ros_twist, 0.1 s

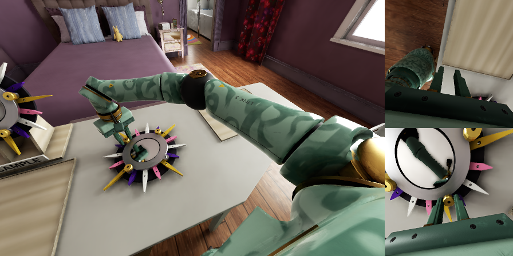R 644 -43 47, 0 0 -100, -25 97 0, 25. L 414 277 163, -1 0 -100, 96 -27 -1, 24. Base. Head -37 46. Camera 209 -48 469, 55 -42 -72, -60 -80 0

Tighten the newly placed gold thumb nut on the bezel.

right_twist: {linear: {x: 0.000, y: 0.000, z: 0.000}, angular: {x: 0.01, y: -0.01, z: -0.37}}
right_gripper: {position: 0.015}
left_twist: {linear: {x: 0.000, y: 0.000, z: 0.000}, angular: {x: 0.00, y: 0.00, z: 0.00}}
left_gripper: {position: 0.024}
cmd_vel: {linear: {x: 0.000, y: 0.000}, angular: {z: 0.00}}
head: {pan: 0.00, tilt: 0.00}
